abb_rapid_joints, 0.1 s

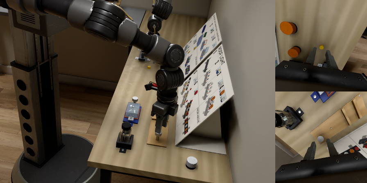R joints 92 7 -128 58 -58 20 -27, 640 -171 73, 0 0 -100, 11 99 0, 36. L joints 88 52 -123 125 -61 -21 -94, 364 343 47, 1 0 -100, -95 -31 -1, 32. Torso joints 834. Base. Camera 886 -1008 773, -33 77 -54, 89 44 9
T_ROB_R: MoveAbsJ [91.5,6.7,-127.8,58.0,-57.5,20.1,-27.3], vmax, fine, tool0;
T_ROB_R: g_MoveTo 36.2;
T_ROB_L: MoveAbsJ [88.0,52.5,-123.2,125.4,-61.3,-20.8,-93.7], vmax, fine, tool0;
T_ROB_L: g_MoveTo 31.8;
Set_torso [834.4];
Set_base [0.0,0.0,0.0];

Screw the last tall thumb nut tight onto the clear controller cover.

T_ROB_R: MoveAbsJ [90.0,7.2,-127.7,58.8,-56.5,18.3,-26.7], vmax, fine, tool0;
T_ROB_L: MoveAbsJ [88.1,52.4,-123.2,125.4,-61.3,-20.7,-93.7], vmax, fine, tool0;
Set_base [-0.1,0.0,0.0];
